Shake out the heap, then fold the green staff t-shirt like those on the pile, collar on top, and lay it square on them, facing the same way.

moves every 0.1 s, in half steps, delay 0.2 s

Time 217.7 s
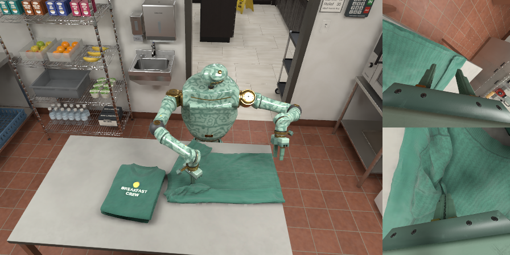C542 R502820487500600500430500572002e450760537 L625794508497586450530453417048e666772591

R503460496500504500500
R502460498500506500500
R502466502500510500500
R501474513500514500500
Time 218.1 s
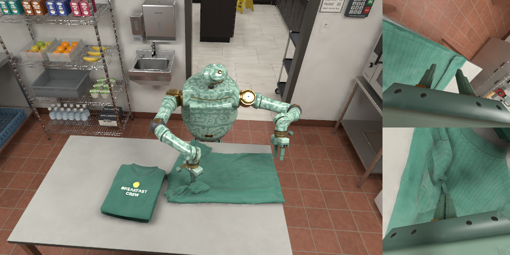C542 R503814486500600500432500574002e451757537 L625794508497586450530453417048e666772591

R499486524500516500500
R499494535500514500500
R498502540500514500500
R498508540502514500500
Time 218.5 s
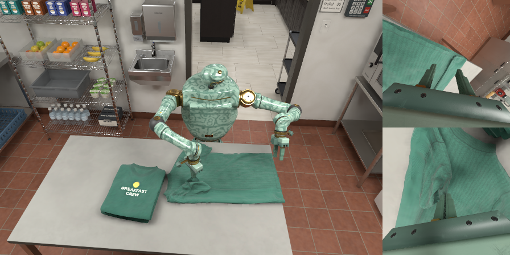C542 R503808488500600500439500579002e450754538 L625794508497586450530453417048e666772591

R499516535502512500500
R500524529500510500500
R499532522500508500500
R498532518500506500500
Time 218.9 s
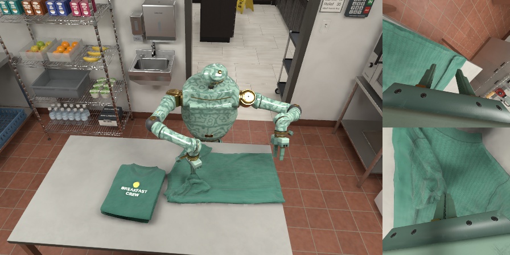C542 R503810496500600500447500585002e444756539 L625794508497586450530453417048e666772591

R499528514500506500500
R500520510
R501510506500502500500
R500502502
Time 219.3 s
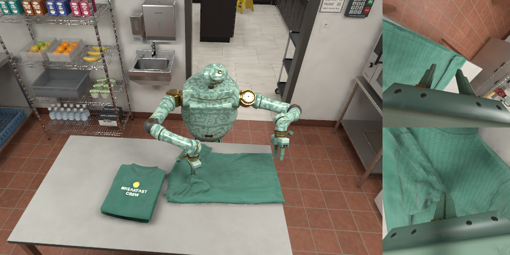C542 R503817500500600500452500588002e442761540 L625794508497586450530453417048e666772591

hold
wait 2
R498510508
R497520516
R496524520
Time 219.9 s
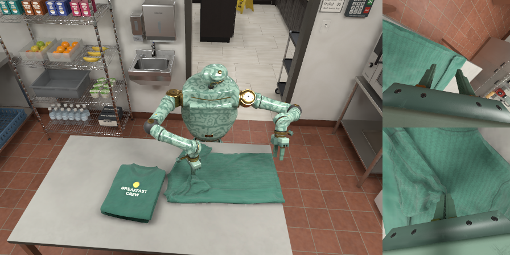C542 R503818500500600500453500588002e442761540 L625794508497586450530453417048e666772591

R496522518500500500524
R498514512
hold
hold
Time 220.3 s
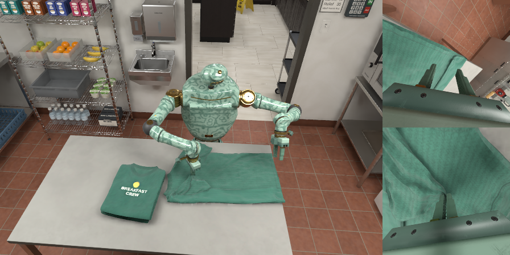C542 R502823504500600500452500588019e440764541 L625794508497586450530453417048e666772591

hold
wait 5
R500486502
R499470504500500500505
R498454510500498500500
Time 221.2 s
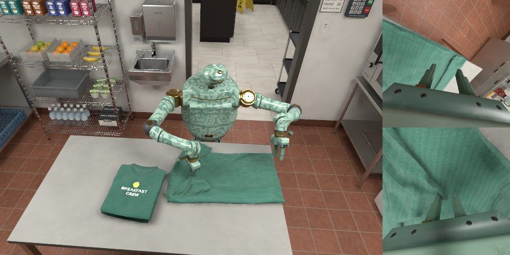C542 R502823504500600500453500588026e439764541 L625794508497586450530453417048e666772591

R497444516500492500508
R494442521500484500500
R488444528500478500504
R482450535502478500500
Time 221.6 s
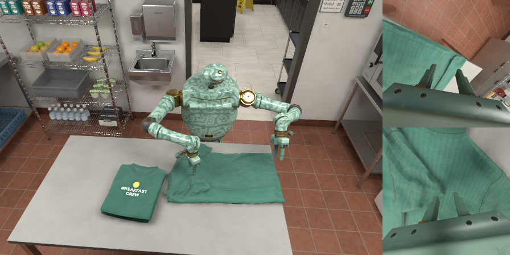C542 R501814506500600499449501586035e438759542 L625794508497586450530453417048e666772591

R478454538502478500503
R475458542500478500500
R473464541500480500500
R478476538500484500500
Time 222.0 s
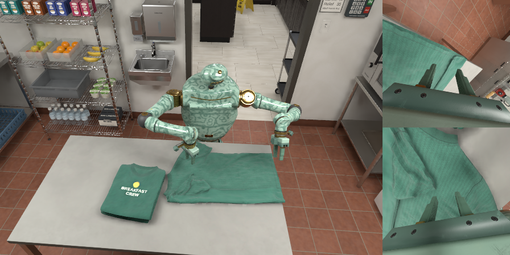C542 R497802515500600500434501575042e431751546 L625794508497586450530453417048e666772591

R484484527500490500500
R491492514502494500500
R497496505
hold
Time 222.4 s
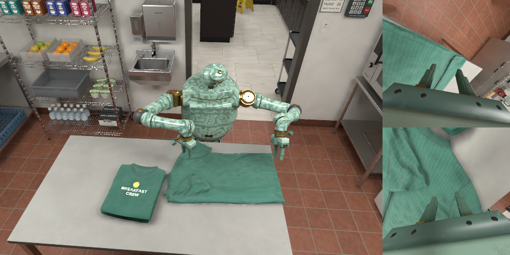C542 R493799520500600499428501569042e427749549 L625794508497586450530453417048e666772591

hold
hold
B499500500
B490500500
B475500500
